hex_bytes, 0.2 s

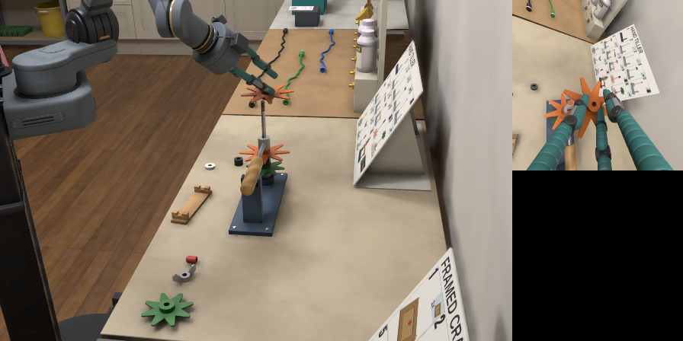R 5 510 1431, 63 65 43, 54 -76 36, 34. Base. Camera 792, -2 46 89, 100 4 0

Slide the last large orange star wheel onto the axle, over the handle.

76286385B800800800C2D800800800
